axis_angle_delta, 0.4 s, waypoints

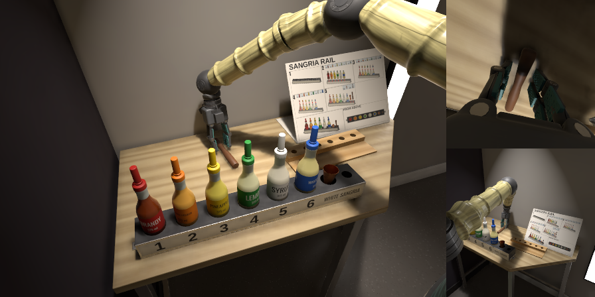R 902 -119 28, -26 4 -97, -15 -99 0, 43. Camera 208 276 623, 68 -40 -61, -55 -84 -6

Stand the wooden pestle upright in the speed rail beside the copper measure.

position: 0.1 0.0 -0.2; rotation: -0.58 -0.82 -0.01 0.5; gripper: 0.3
